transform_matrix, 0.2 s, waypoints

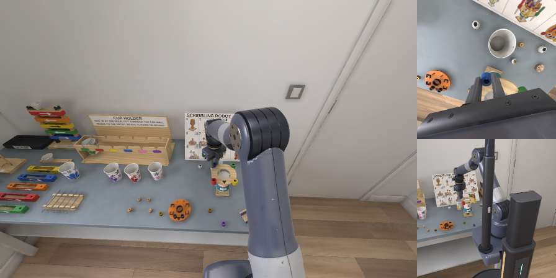R 550 153 921, 0 -1 -100, 65 -76 1, 23. Base. Camera 26 158 1528, 76 3 -65, 5 -100 0
matrix: 0.757 0.653 -0.003 0.550 0.653 -0.757 -0.013 0.153 -0.011 0.008 -1.000 0.921; gripper: 0.023
base: 0.000 0.000 0.000

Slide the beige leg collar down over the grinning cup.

matrix: 0.751 0.660 -0.005 0.550 0.660 -0.751 -0.005 0.152 -0.007 0.001 -1.000 0.908; gripper: 0.000
